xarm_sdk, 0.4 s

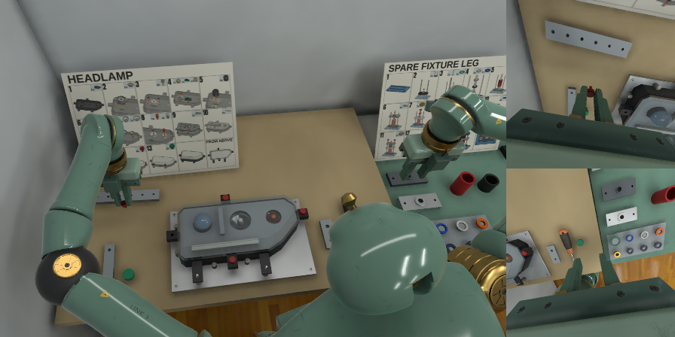R 376 -282 208, 1 -1 -100, -23 -97 0, 32. L 599 354 103, -16 6 -98, -29 -96 -1, 14. Base. Camera 72 259 902, 52 -24 -82, -37 -93 4
right.set_servo_cartesian([376.2, -281.5, 208.0, 179.8, -0.8, -13.3])
right.set_gripper_position(251)
left.set_servo_cartesian([599.4, 354.0, 102.7, -179.2, 10.0, -17.0])
left.set_gripper_position(107)
base.move(0.0, 0.0, 0.0)

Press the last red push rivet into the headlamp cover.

right.set_servo_cartesian([376.1, -281.5, 208.1, 179.8, -0.9, -13.3])
left.set_servo_cartesian([551.5, 313.9, 120.7, -179.6, 10.1, 31.7])
left.set_gripper_position(0)
